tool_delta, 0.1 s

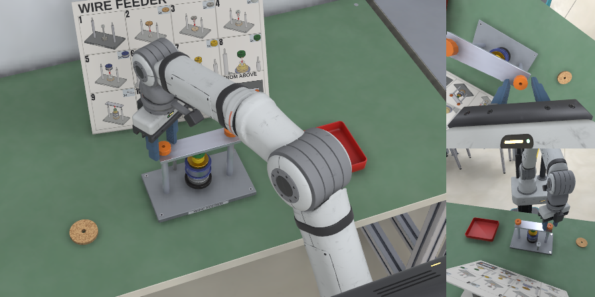R -97 1088 929, 0 100 0, -59 0 -81, 44. Camera 2099, 1 76 65, 100 -2 0

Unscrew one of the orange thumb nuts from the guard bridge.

R500500499500500493474
